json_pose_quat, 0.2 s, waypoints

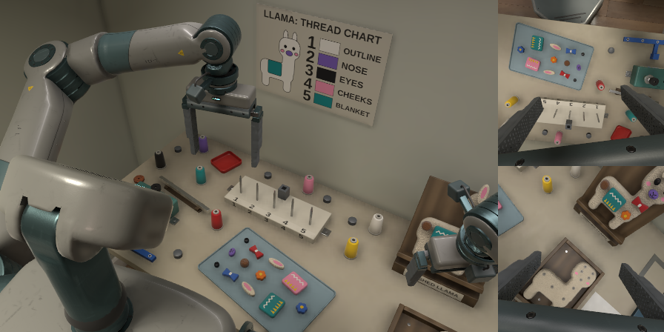R 423 -446 249, 36 -2 -93, 33 -93 15, 128. L 522 35 341, 0 0 -100, 0 100 0, 128. Base. Camera -134 -248 921, 71 25 -65, 32 -95 -1
{"right": {"position": [0.423, -0.446, 0.249], "rotation": [0.042, 0.967, 0.176, 0.180], "gripper": 0.128}, "left": {"position": [0.522, 0.035, 0.341], "rotation": [0.001, 0.001, -1.000, -0.001], "gripper": 0.128}, "base": [0.000, 0.000, 0.000]}

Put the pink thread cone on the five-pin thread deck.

{"right": {"position": [0.434, -0.431, 0.259], "rotation": [0.035, 0.974, 0.080, 0.207]}, "left": {"position": [0.521, 0.035, 0.341], "rotation": [0.000, 0.001, -1.000, 0.000]}}
